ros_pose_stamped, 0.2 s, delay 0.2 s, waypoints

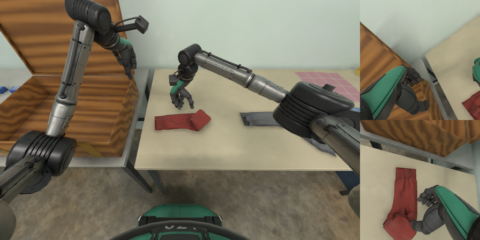R 543 -23 856, -23 -41 -88, 44 77 -47, 51, tips 15 14 124, 21 80 126, 4 80 125, -13 81 122, -28 84 110. L 585 182 1005, 0 0 -100, -100 -6 0, 51, tips 15 -14 124, 21 -79 125, 4 -80 125, -12 -80 121, -27 -82 109. Base. Head 0 45. Camera 136 1 1285, 61 0 -79, 0 -100 0
right_pose: {position: {x: 0.5430, y: -0.0229, z: 0.8562}, orientation: {x: -0.248, y: -0.939, z: 0.233, w: 0.058}}
right_gripper: {position: 0.0507}
right_thumb: {thumb_x: 0.0146, thumb_y: 0.0142, thumb_z: 0.1245}
right_index: {index_x: 0.0211, index_y: 0.0796, index_z: 0.1255}
right_middle: {middle_x: 0.0038, middle_y: 0.0802, middle_z: 0.1254}
right_ring: {ring_x: -0.0127, ring_y: 0.0806, ring_z: 0.1221}
right_little: {little_x: -0.0277, little_y: 0.0837, little_z: 0.1099}
left_pose: {position: {x: 0.5847, y: 0.1824, z: 1.0049}, orientation: {x: 0.729, y: -0.685, z: -0.003, w: 0.000}}
left_gripper: {position: 0.0506}
left_thumb: {thumb_x: 0.0154, thumb_y: -0.0139, thumb_z: 0.1243}
left_index: {index_x: 0.0210, index_y: -0.0793, index_z: 0.1251}
left_middle: {middle_x: 0.0039, middle_y: -0.0799, middle_z: 0.1253}
left_ring: {ring_x: -0.0125, ring_y: -0.0798, ring_z: 0.1214}
left_little: {little_x: -0.0273, little_y: -0.0818, little_z: 0.1094}
base: {forward: 0.0000, left: 0.0000, turn_left: 0.000}
head: {pan: 0.001, tilt: 0.786}

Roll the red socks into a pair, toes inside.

right_pose: {position: {x: 0.5330, y: -0.0379, z: 0.8762}, orientation: {x: -0.268, y: -0.953, z: 0.135, w: 0.037}}
right_gripper: {position: 0.0620}
right_thumb: {thumb_x: 0.0147, thumb_y: 0.0080, thumb_z: 0.1243}
right_index: {index_x: 0.0211, index_y: 0.0850, index_z: 0.1254}
right_middle: {middle_x: 0.0038, middle_y: 0.0858, middle_z: 0.1253}
right_ring: {ring_x: -0.0127, ring_y: 0.0862, ring_z: 0.1220}
right_little: {little_x: -0.0275, little_y: 0.0882, little_z: 0.1095}
left_pose: {position: {x: 0.5843, y: 0.1820, z: 1.0049}, orientation: {x: 0.730, y: -0.683, z: -0.003, w: -0.001}}
left_gripper: {position: 0.0513}
left_thumb: {thumb_x: 0.0152, thumb_y: -0.0135, thumb_z: 0.1244}
left_index: {index_x: 0.0211, index_y: -0.0798, index_z: 0.1254}
left_middle: {middle_x: 0.0040, middle_y: -0.0806, middle_z: 0.1249}
left_little: {little_x: -0.0272, little_y: -0.0820, little_z: 0.1093}
base: {forward: 0.0001, left: 0.0001, turn_left: 0.000}
